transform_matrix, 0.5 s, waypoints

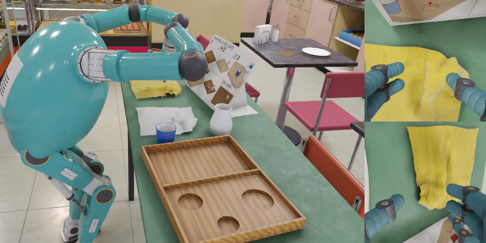R 389 -81 939, 7 48 -87, 21 85 48, 51, tips 0 -35 146, 12 34 147, -12 34 147. L 515 26 891, 0 0 -100, -23 -97 0, 51, tips 0 35 146, 12 -34 147, -12 -34 147. Base. Camera -231 -1379 1466, 43 77 -47, 89 -46 6
right matrix: -0.976 0.205 0.073 0.389 0.215 0.850 0.480 -0.081 0.037 0.485 -0.874 0.939; gripper: 0.051; thumb: 0.000 -0.035 0.146; index: 0.012 0.034 0.147; middle: -0.012 0.034 0.147
left matrix: 0.973 -0.231 0.001 0.515 -0.231 -0.973 0.004 0.026 0.000 -0.005 -1.000 0.891; gripper: 0.051; thumb: 0.000 0.035 0.146; index: 0.012 -0.034 0.147; middle: -0.012 -0.034 0.147
base: 0.000 0.000 0.000

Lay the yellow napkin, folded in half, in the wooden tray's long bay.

right matrix: -0.976 0.219 -0.006 0.334 0.219 0.976 0.009 0.088 0.008 0.007 -1.000 0.886; gripper: 0.052; index: 0.012 0.033 0.147; middle: -0.012 0.033 0.147
left matrix: 0.969 -0.248 0.001 0.516 -0.248 -0.969 0.004 0.028 0.000 -0.004 -1.000 0.883; gripper: 0.052
